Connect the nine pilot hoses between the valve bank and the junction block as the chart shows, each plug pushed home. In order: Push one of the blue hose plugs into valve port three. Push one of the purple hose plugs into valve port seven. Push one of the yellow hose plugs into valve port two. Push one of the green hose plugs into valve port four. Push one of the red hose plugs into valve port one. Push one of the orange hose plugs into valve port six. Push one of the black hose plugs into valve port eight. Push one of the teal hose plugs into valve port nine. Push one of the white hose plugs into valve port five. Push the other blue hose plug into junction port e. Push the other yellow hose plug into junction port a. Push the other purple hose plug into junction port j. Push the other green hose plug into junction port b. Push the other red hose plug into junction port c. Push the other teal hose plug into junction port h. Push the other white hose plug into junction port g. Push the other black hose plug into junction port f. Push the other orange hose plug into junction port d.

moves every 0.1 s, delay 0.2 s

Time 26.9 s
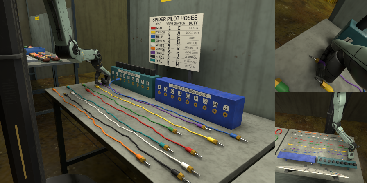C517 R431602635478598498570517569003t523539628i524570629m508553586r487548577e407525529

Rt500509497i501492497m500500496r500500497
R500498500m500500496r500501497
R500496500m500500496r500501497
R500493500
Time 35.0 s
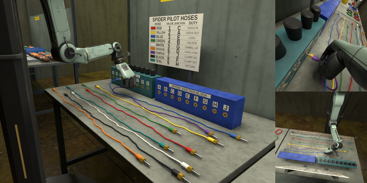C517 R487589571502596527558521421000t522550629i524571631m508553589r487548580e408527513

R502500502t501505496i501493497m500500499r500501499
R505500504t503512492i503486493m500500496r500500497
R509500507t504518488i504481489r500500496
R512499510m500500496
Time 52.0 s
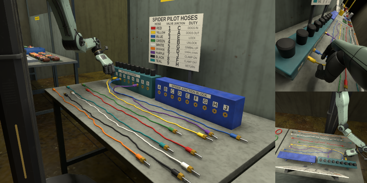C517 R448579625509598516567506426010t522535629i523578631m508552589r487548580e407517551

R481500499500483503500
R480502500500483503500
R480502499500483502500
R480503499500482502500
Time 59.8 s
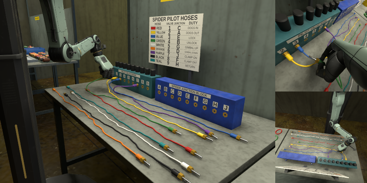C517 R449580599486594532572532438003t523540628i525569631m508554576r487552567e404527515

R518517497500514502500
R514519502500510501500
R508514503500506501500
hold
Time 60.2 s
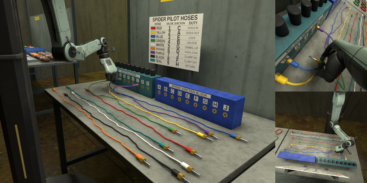C517 R457587597490593535555534424003t523540628i525569631m508554576r487552567e407526520

hold
R499500500
hold
R501500501
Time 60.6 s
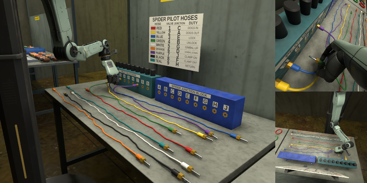C517 R458589598490593535554535423003t523540628i525569631m508554576r487552567e408526520

R506501504500500499500
R510502507500500498500
R512502510501500498500
R513502510
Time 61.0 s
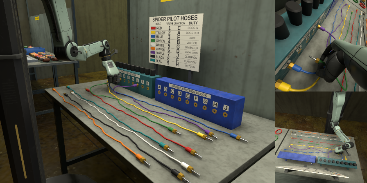C517 R460589599492593535554534423003t523540628i525569631m508554576r487552567e409526522

R512501508
R510499507
R508499506
R507500505
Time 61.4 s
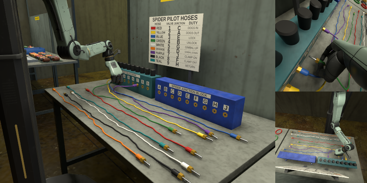C517 R465590603492593536554534423003t523540628i525569631m508554576r487552567e412525527

R506500504
R504500503
hold
R501499501
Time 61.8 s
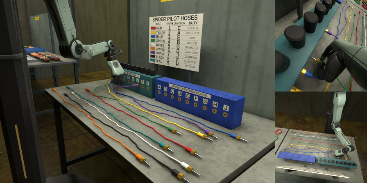C517 R468590605492593536554534423003t523540628i525569631m508554576r487552567e413524529

hold
hold
R503500502
R506500504t501509496i502491495
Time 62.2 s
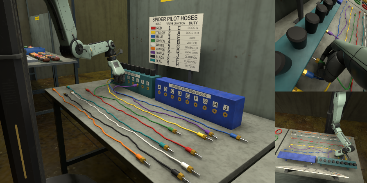C517 R468590605492593536554534423003t523540628i525569631m508554576r487552567e413524529

R508499506t501508497
R508499507t501506498i501493497
R504500504t501502499i500498499
R500499502t501500500i499500500
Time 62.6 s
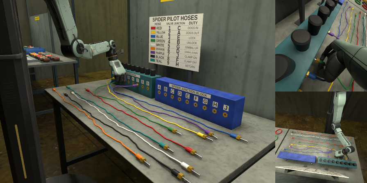C517 R470590607492593536554534423003t522540628i525569631m508554576r487552567e415523532

Rt501499500i500501500
R497499499t500498500
R487499490501499499500t500498500i500501500
R478500483502499498500t500503500i500499499m500498514r500497512
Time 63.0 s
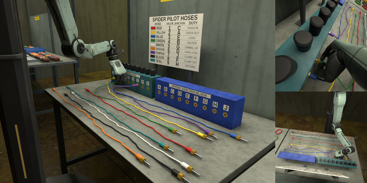C517 R470589607493593536554534423005t522539628i524571631m508554576r487552567e415523531

R483501487t500506500
R494502496
Rt500504500r500500503
Rt500503500
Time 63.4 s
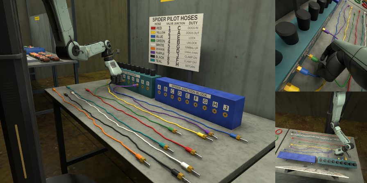C517 R464589602494592538556534424000t522543628i524570631m508552589r487549579e410525524

R500500502t500503500
Rt500503500
Rt500503500
Rt500504500
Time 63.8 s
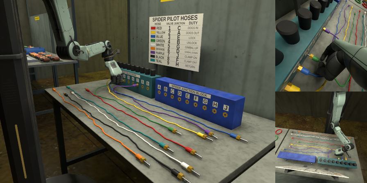C517 R464589603494592538556534424000t522546629i524570631m508552589r487549580e410525525

Rt500504500
Rt500504500
R501500500t500504500
R503500502t501505499
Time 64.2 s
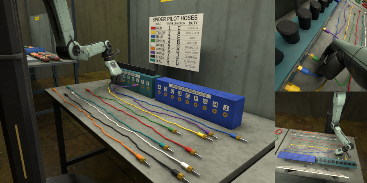C517 R464589603494592538556534424000t522550629i524570631m508552589r487549580e410525525

R507500505t501503498i500497499
R509500507t503510493i502489495m500500497r500500497
R510500508t505516489i504483491m500499496r500500496
R512500509t505519488i504482490m500500496
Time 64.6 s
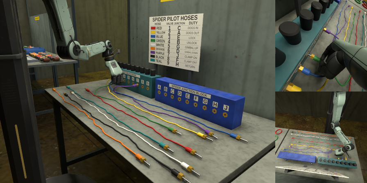C517 R465590604494593537555534424000t520551629i524569630m508552589r487549579e411525527

R514499511m500500496r500500497
R515499513m500500496r500500497
R515500513m500500496r500500497
Rm500500496r500501497
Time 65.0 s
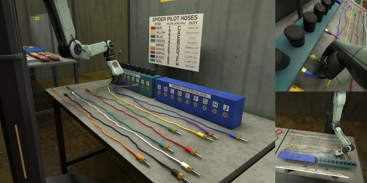C517 R468590606494593537555534424000t520551629i524569630m508552583r487549574e413524529

R511499509501500499500m500500496r500501497
Rm500500496r500501497
Rm500501497r500501497
R510500509t505518488
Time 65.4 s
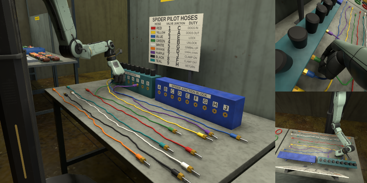C517 R468590606494593537555534424000t520551629i524569630m508552578r487550570e413524530

R505500505t504511492i502489493m500500503r500500501
R500500501t503496498i501500498m500499508r500499506
R499500500t502486501i499508500m500498510r500497508
Rt502485502i499510501m500498506r500498508
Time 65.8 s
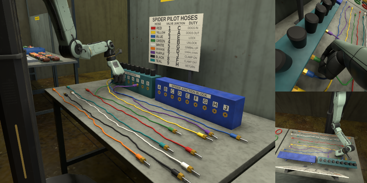C517 R468590606495593537555534424000t521548627i525569629m508552582r487549573e413524529

R499498500t501488501m499501506r500500505
R498495499t500496500i499502501
R498491499
R498488499500499500500i500499500
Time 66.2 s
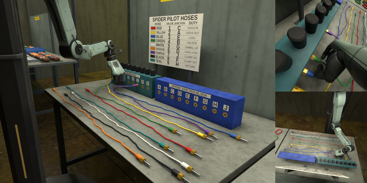C517 R468588606494593537555534424012t523534629i523578631m508552589r487548579e412524528

R495482497500496499500
R490478494500493499500
R484481493500489499500
R481488492499485498500
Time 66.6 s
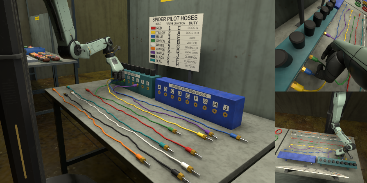C517 R465581604493593537560534427011t522535629i523578631m507552590r487549579e411525525

R480495493499483498500
R480500494500482498500
R480503494500483498500
R480503493500483498500
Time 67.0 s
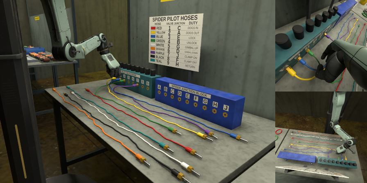C517 R456578601487593534577531444011t522535629i523578631m507552590r487549579e406527517

R480502494500483498500
R480502494500483497500
R480503495500483497500
R481503494499484497500
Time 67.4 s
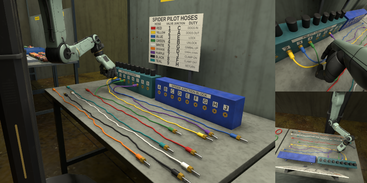C517 R446579598483594528591526469011t522535629i523578631m507552590r487549579e402528507

R481502494499484497500
R480502494500483497500
R479503494500483497500
R479503494499483497500
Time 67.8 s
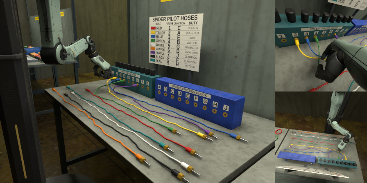C517 R437580596481596522598521493011t522535629i523578631m507552590r487549579e399527498

R480502495500484496500
R480502495500484496500
R480503494499483496500
R480502494500483496500
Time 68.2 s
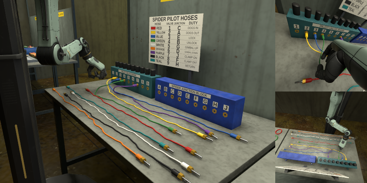C517 R429581593482597517598515515011t522535629i523578631m507552590r487549579e399526490

R480503494500484497500
R480504494500484497500
R482509495500484496500
R485515496500484496500
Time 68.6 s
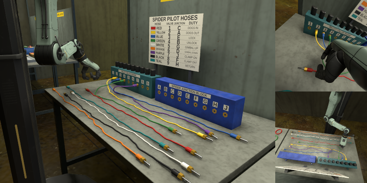C517 R420583591485598512592509539011t522535629i523578631m507552590r487549579e401525482

R491520497500487497500
R496521498499491499500
R499513499500495500500
hold
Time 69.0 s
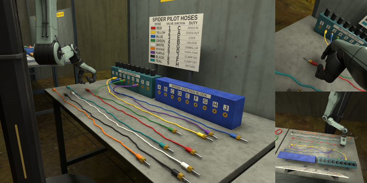C517 R416591589488599508582506557011t522535629i523578631m507552590r487549579e402524478

hold
hold
R499507506500501500500
R498514512500502500500
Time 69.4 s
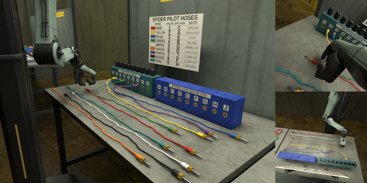C517 R416591589488599509582505557011t522535629i523578631m507552590r487549579e401524478

R498518513
R498520511500501500500
R499518506
R499514501t500501500i500498500
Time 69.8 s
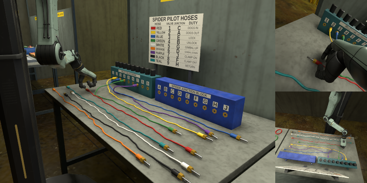C517 R415599594488599508583505556011t522535629i523578631m507552590r487549579e402525484

R500507499t500505500i501494500
R500502499500501500500
R500500500i501494500
Rt500497499i500499499
